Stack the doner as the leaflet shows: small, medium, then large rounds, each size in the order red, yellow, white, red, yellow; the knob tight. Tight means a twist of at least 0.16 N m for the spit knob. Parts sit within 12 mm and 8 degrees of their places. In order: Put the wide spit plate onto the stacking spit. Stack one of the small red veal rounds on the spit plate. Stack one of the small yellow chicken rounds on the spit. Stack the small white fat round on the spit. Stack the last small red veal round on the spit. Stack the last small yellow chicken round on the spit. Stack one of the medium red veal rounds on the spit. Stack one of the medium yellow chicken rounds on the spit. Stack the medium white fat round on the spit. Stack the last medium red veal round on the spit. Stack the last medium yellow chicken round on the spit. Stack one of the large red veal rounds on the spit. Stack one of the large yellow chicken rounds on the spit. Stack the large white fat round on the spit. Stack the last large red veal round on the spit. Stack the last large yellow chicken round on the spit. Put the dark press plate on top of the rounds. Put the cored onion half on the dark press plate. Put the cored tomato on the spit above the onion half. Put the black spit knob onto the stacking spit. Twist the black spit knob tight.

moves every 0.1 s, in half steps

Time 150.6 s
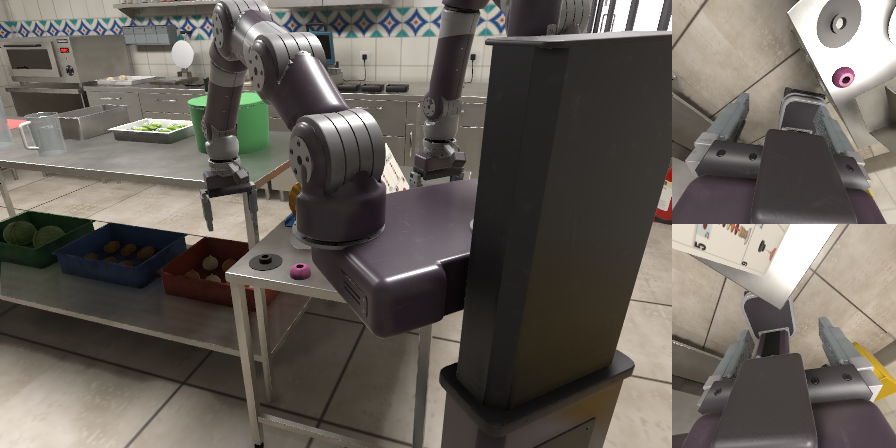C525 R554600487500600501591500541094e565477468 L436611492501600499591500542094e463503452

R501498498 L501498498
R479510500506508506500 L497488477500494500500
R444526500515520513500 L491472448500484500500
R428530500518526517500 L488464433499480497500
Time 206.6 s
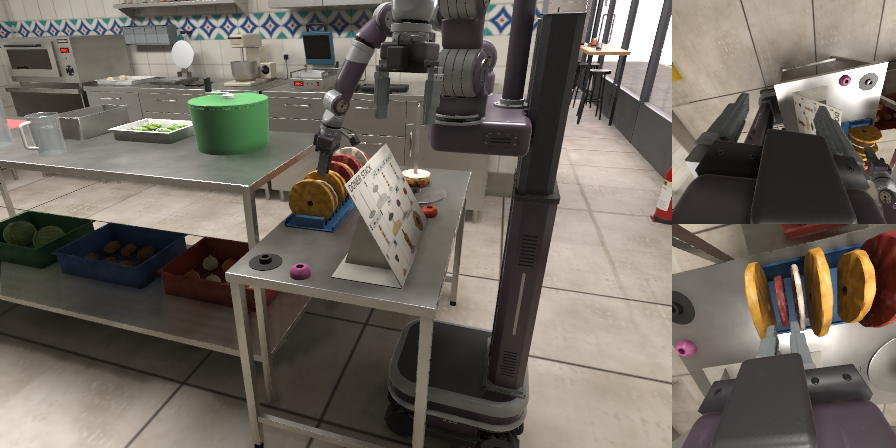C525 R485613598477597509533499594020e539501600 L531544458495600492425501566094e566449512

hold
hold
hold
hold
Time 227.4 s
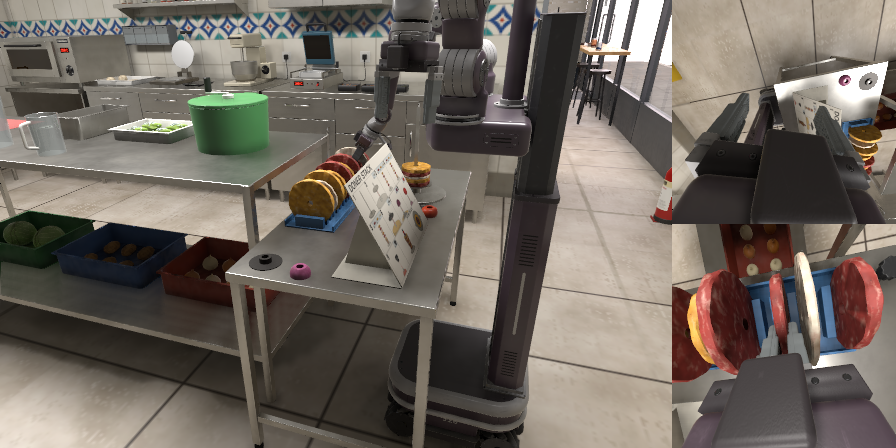C525 R512629682451585517533500594015e558515656 L532544458495600492425501566094e566449512

hold
hold
R500492500
R502462501
R503426499
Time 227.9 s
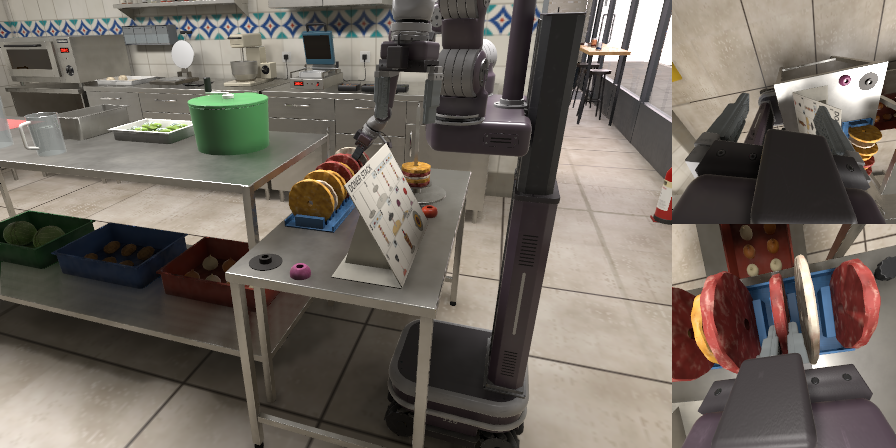C525 R512626682451586517533500594015e558512655 L531544458495600492425501566094e566449512

R508396498501500503500
R516380496
R526374492501498505500
R532376489501498505500
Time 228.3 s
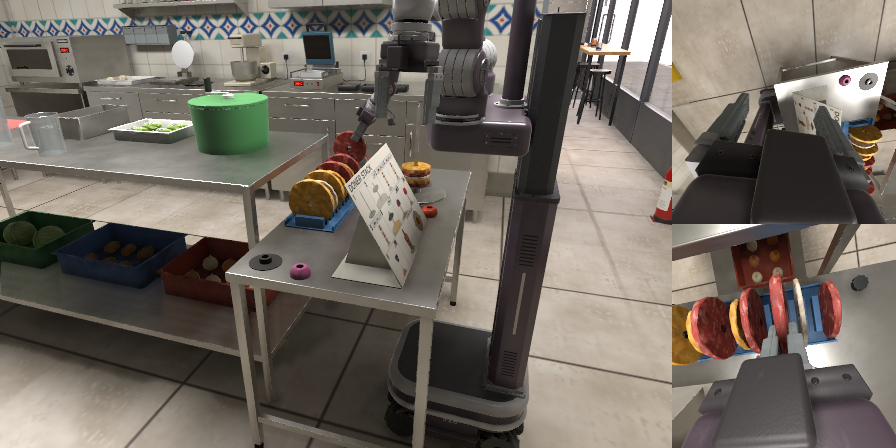C525 R516602681449584518533500594015e565490650 L531544458495600492425501566094e566449512

R539380488500500507500
R546382485501500510500
R559392481495502516500
R573406478487506523500
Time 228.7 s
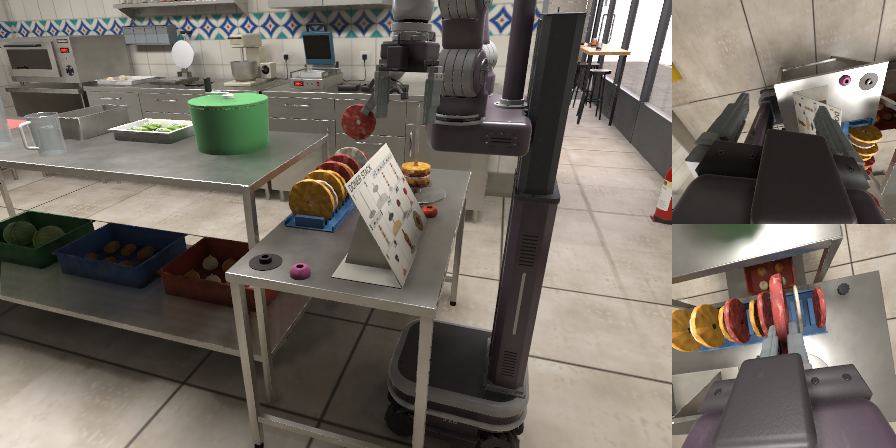C525 R524580678445581518533501594015e579469642 L531544458495600492425501566094e566449512

R579428479474512529500
R579446479462516534500
R577460480454518536500
R573466482449518535500
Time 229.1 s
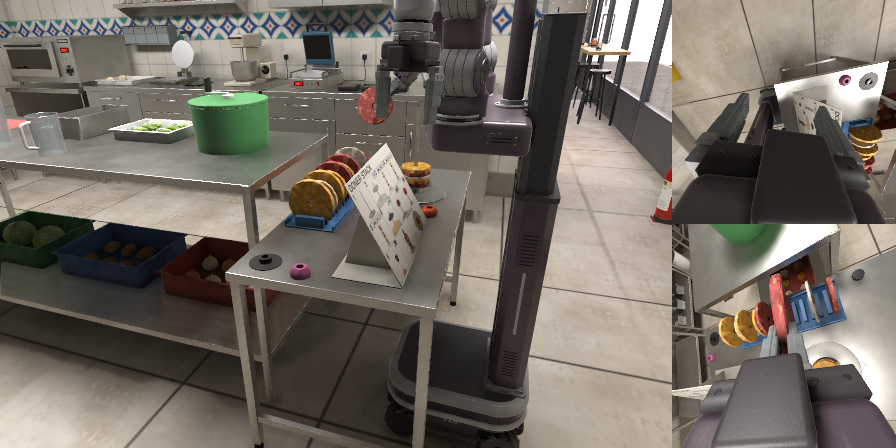C525 R544564672427568506539534586015e594462643 L532544458495600492425501566094e566449512

R572472484448518534500
R575474483448518534500
R575478483449520533500
R574482485449520533500
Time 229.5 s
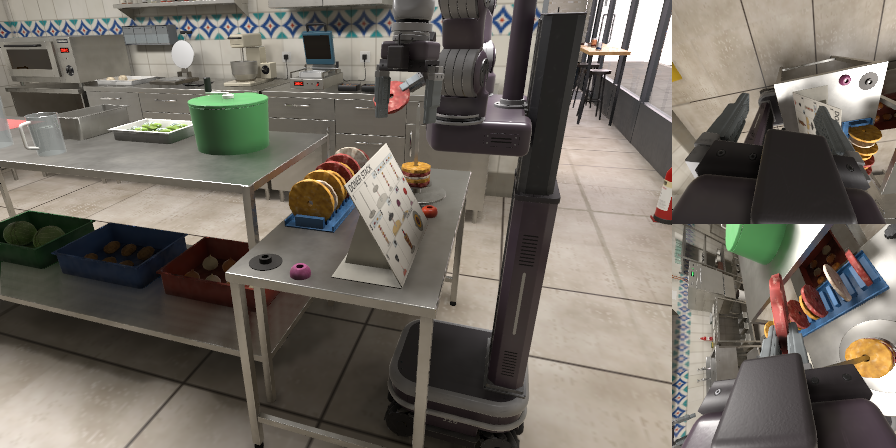C525 R560559669412547495535572560015e609466652 L532544458495600492425501566094e566449512

R573488487448518534500
R571494486450518534500
R568506486450518534500
R564518486451516532500
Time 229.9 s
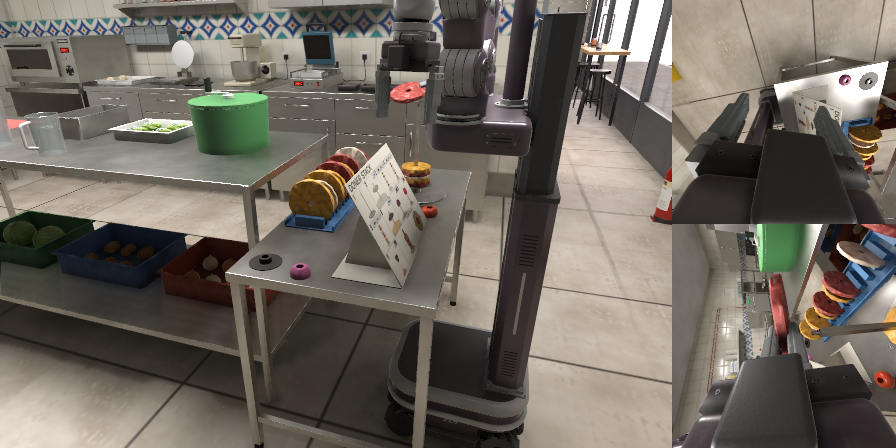C525 R576558665403522495520595524015e629478660 L532544458495600492425501566094e566449512

R546526488460512525500
R531528490469510517500
R513516494483506509500
R502504497
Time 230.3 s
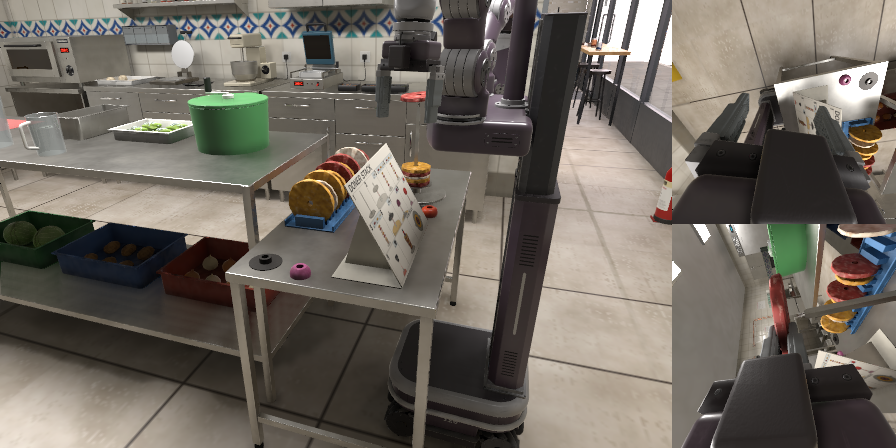C525 R584564664400508499508600501015e641491663 L532544458495600492425501566094e566449512

R498498496499500502500
R498498499
R498500499
R500506500
